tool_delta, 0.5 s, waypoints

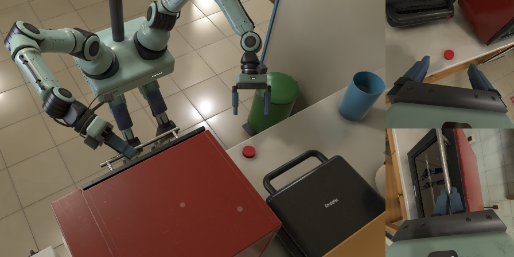R -138 836 518, 82 40 -41, 24 -89 -39, 12. L 227 954 763, 3 65 -76, -100 0 -4, 94. Camera 1072, 3 81 58, 100 -3 0

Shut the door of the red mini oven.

R497504504500500500526 L500500500
